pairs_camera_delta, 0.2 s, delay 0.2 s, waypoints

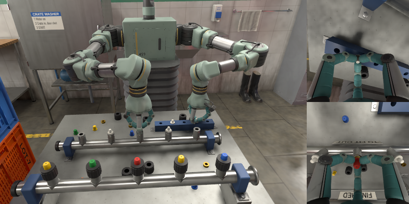R -50 101 730, 1 87 49, 89 21 -40, 14, tips 0 -17 133, 11 6 133, -14 8 133. L 196 87 886, 1 87 49, -57 41 -72, 7, tips 0 12 133, 10 -6 133, -10 -6 133. Base. Camera 549, -1 -87 -49

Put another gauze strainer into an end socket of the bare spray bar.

R: position x=+0 y=+1 z=+0 rotation rx=+0.2 ry=+0.2 rz=-0.4 grip=-14 thumb thumb_x=+0 thumb_y=+8 thumb_z=-6 index index_x=-11 index_y=-4 index_z=-7 middle middle_x=+11 middle_y=-7 middle_z=-9 | L: position x=-2 y=-50 z=-35 rotation rx=+0.0 ry=-0.5 rz=-0.4 grip=-7 thumb thumb_x=+0 thumb_y=-8 thumb_z=-5 index index_x=-11 index_y=+6 index_z=-9 middle middle_x=+11 middle_y=+6 middle_z=-9 | base forward=+0 left=+0 turn_left=+0.0
